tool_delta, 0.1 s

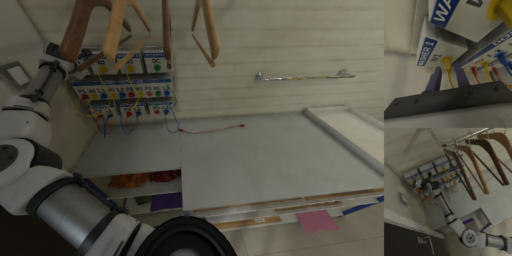R -550 198 618, -57 41 71, 64 77 8, 32. Base. Camera 608, 0 67 74, 100 0 0

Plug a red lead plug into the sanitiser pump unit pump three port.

R478501464 B500500500
